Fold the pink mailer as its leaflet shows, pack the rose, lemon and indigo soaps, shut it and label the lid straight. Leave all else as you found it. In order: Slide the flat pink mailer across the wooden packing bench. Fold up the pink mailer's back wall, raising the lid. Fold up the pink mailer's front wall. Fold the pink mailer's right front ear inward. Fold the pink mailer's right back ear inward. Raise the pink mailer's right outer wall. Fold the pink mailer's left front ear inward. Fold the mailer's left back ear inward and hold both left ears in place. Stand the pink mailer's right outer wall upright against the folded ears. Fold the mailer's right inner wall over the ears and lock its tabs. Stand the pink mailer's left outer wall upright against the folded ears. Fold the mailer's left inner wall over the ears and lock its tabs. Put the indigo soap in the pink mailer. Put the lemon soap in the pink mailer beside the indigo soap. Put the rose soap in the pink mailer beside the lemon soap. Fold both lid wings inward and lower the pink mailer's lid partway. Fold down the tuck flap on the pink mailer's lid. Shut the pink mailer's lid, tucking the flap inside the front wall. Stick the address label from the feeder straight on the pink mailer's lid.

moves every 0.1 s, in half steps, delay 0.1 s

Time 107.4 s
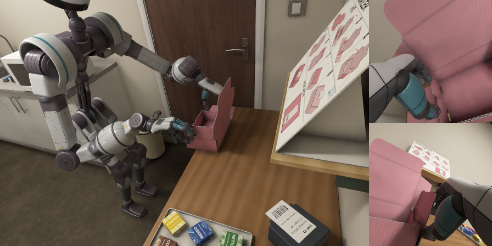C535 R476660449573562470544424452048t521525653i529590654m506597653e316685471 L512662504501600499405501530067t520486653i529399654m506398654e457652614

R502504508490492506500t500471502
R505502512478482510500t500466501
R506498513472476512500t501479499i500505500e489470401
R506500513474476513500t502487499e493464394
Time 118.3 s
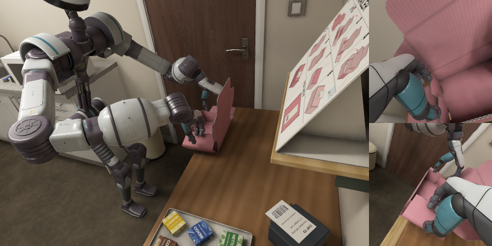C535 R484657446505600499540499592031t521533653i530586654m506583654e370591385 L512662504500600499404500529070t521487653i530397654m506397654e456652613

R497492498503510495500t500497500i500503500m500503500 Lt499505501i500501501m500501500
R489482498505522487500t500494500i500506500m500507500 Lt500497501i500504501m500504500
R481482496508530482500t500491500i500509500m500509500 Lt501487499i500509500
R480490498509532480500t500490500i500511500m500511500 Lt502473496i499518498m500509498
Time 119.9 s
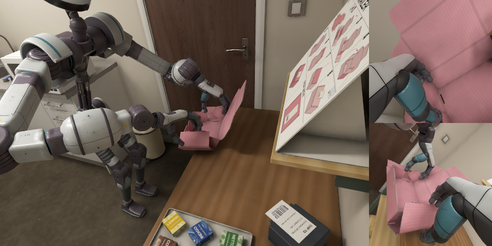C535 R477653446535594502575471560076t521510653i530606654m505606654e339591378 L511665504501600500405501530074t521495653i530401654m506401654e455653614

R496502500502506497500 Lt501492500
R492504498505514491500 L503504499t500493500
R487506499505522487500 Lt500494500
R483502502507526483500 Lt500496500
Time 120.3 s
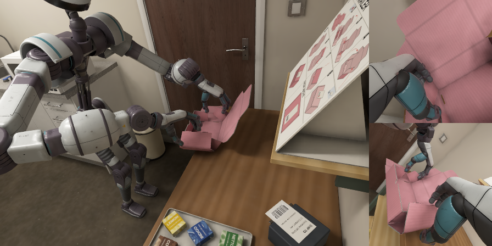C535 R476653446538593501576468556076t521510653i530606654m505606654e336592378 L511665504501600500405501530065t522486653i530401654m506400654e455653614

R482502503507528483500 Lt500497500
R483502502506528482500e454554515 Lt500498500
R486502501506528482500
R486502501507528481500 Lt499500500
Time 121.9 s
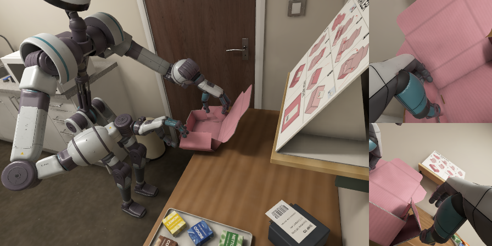C535 R466658445570566472562425479076t521510653i530606654m505606654e310649409 L511665504501600500405501530062t521483653i530401654m506400654e455653614

R536538493e526528522
R537510489500502500500e531512507
R533508491499500502500
R526494504494494503500
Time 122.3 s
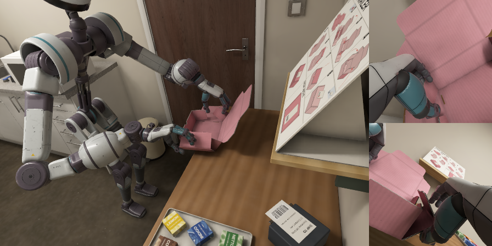C535 R473667444570565469560424477076t521510653i530606654m505606654e315657416 L511665504501600500405501530062t521483653i530401654m506400654e455653614

R518484517486486508500
R512478528481480509500
R511480532476478509500t501501500
R512486535475476511500
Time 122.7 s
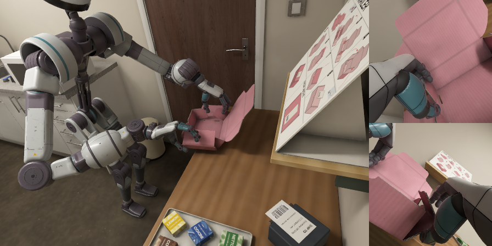C535 R477665447569565469565425489076t521510653i530606654m505606654e320654412 L511665504501600500405501530062t521483653i530401654m506400654e455653614

R514488536476476514500
R514490536477476512500e532458461 Lm500501500
R512494535477476512500
R507502523481478512500
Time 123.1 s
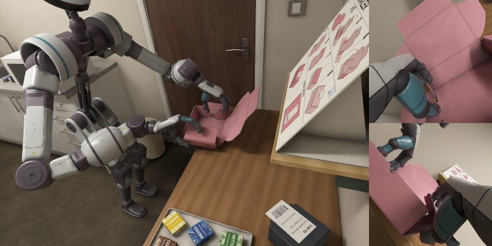C535 R480662454570565469571430513076t521510653i530606654m505606654e326647405 L511665504501600500405501530062t521483653i530401654m506400654e455653614

R505506512487482513500 Lm500501501
R502508504489484515500
R503506502490486513500
R503506499492490509500i500499500
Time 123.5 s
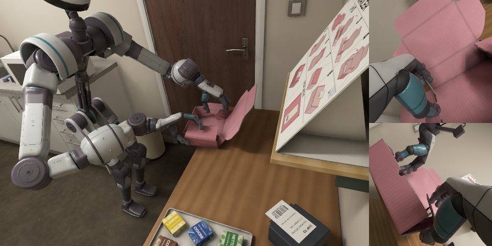C535 R481663458568567470573439530076t522510653i530606654m505606654e330639399 L511665504501600500405501530061t521483653i530401654m506401655e455653614

Lm500499500
hold
hold
Ri501498501 Lm501499499
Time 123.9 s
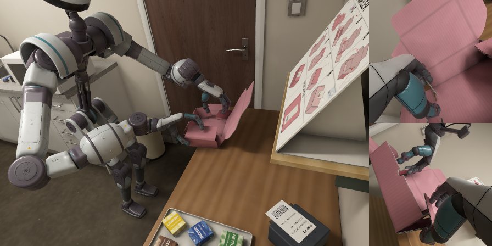C535 R481664458567568471574443536076t522510653i529607654m505606654e332636396 L511665504501600500405501530061t521483653i530401654m506401655e455653614

hold
L500498500
Ri501497500 L497498501i499500501
hold
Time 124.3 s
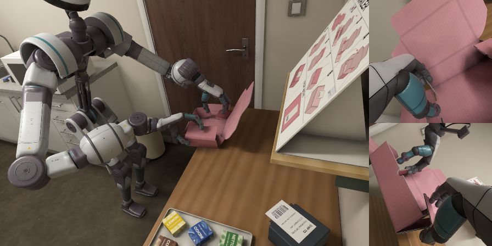C535 R481664458567569471574443536076t522510653i530607655m505606654e332636396 L511665504501600500405501530062t521483653i530401654m506401654e455653614

hold
R500502500
Rt500499500
R497498494 Lm500500501
R492492486 Li500501499
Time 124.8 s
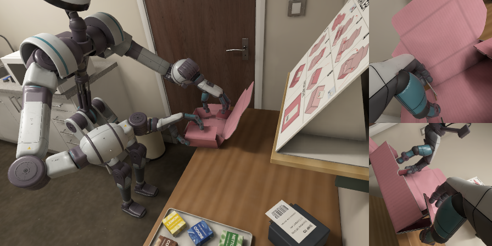C535 R481663458567569471574443536076t522510653i530607655m505606654e332636396 L511665504501600500405501530062t521483653i529400655m506400654e455653614

R488488481i500497500
R486484480 Lm500501500
R471466483i500501499
R456442488502500501500e468446467
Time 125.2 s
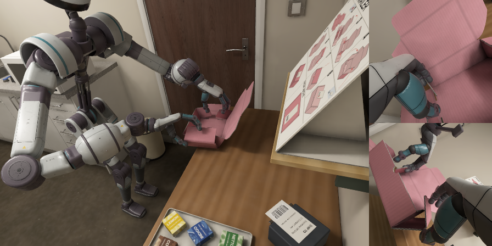C535 R478661454566569471574443536075t521510653i530604655m505606654e329633394 L511665504501600500405501530062t521483653i529401654m506400655e455653614

R472426504502496508500i500502500 L500500500i501500500
R505428524503490518500
R533450535505486526500
R545476538507484532500
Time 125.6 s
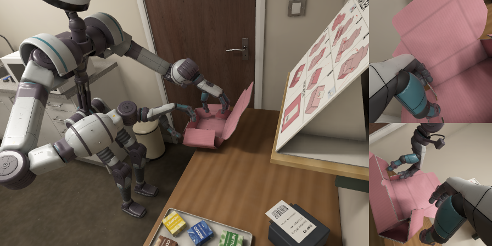C535 R475647456562574475577449538076t521510653i530606655m505606654e329621388 L510665504501600500405501530062t521483653i530401654m506401655e455653614

R547492535508482535500
R545494534508480535500
R543496534509480536500
R544496535509482536500e597446501
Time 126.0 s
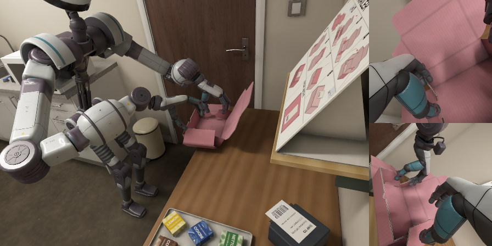C535 R483646464546588485582466547076t521510653i530606655m505606654e348612385 L511665504501600500405501530062t521483653i530401654m506401655e455653614

R547498535508482535500
R547498535508482535500
R547500535509482536500
R547500535509482536500
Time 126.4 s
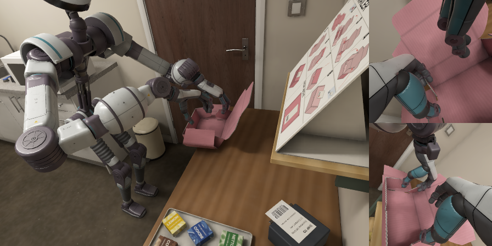C535 R492646472524597494581483556076t521510653i530606655m505606654e367602387 L511665504501600500405501530062t521483653i530401654m506401655e455653614

R544516535508482535500
R543536534507484532500
R530568524506488522500e553518536
R513594513e521534524
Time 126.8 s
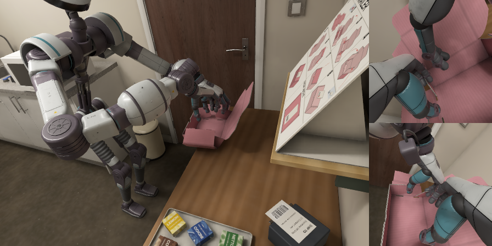C535 R500651479501600500576499565076t521510653i530606655m505606654e386599394 L511665504501600500405501530062t521483653i530401654m506401655e455653614

R499612502e496548514
R496608500e492552514 Li499500500
R498572499
R500528500
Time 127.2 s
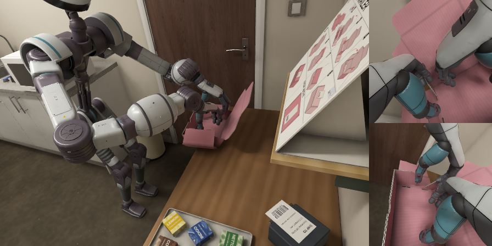C535 R500672480499600501575500566076t521510653i530606655m505606654e388607398 L510665504501600500405501530062t521483653i530401654m506401655e455654614

hold
R497500501
hold
hold
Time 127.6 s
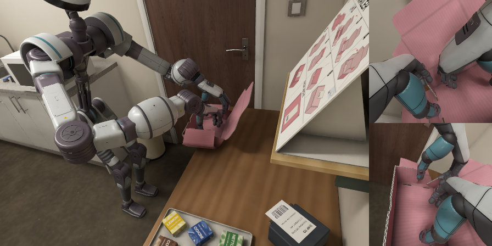C535 R500674480500600501575499566076t521510653i530606655m505606654e388609399 L511665504501600500405501530062t521483653i529401654m506401655e455653614

hold
R497498501
hold
Lm500500499
hold
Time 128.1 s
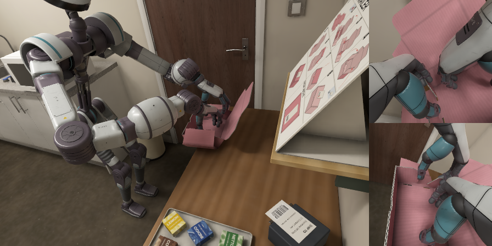C535 R500674480500600501575499566076t521510653i530606655m505606654e387609398 L511665504501600500405501530062t521483653i529401654m506401655e455653614

hold
R489516496 Lt500503500i500497500m500497500
R479530492 Lt500506500i500494501m500494501
R480534491499500502500 Lt500510500i500491500m500491501
R493522496 L498496499t500511500i500489500m500489500
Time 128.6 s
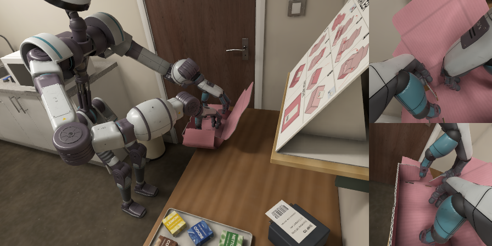C535 R498677479500600501575500566076t521510653i530606655m505606654e385611398 L511665504501600500405501530067t521485653i529398655m506398654e455653614

R500516500 L497476501t500512500i500489500m500488500
Ri499500500 L496458502t500511500i500489500m500487500
Rm501501501 L501454503t500511500i500489500m500488500
L501464505t500511500i500490500m500490500
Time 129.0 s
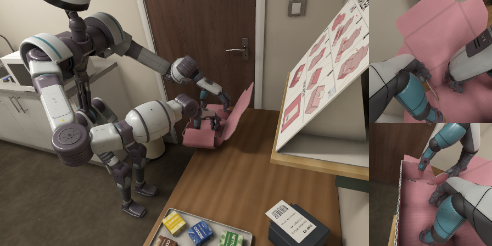C535 R497678479500600501575500566076t521509653i530606654m505606654e385611398 L510660504501600500405501530095t521500654i530384655m506384655e456652614

L503468506t500510499i500490499m500490500
R501516498t500501500 L505470507t500510497i500491497m500490498
R516516493 L510480506
R530516488t499501501 L518494506
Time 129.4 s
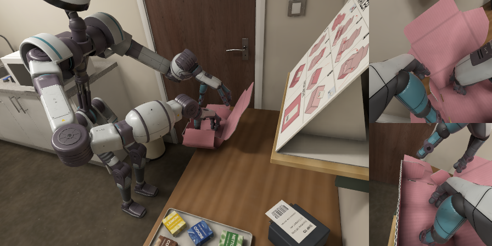C535 R497678479500600501575500566076t522509653i530606655m506606654e385611398 L510653505501600500405501530119t521513652i530372654m506370654e459650613

R542516483t498502501i499501500 L523502504
R544516484m499503501 L525504505
R530520488t497504500e517500510 L517502503
R513526494t498504500i500498500m499501501
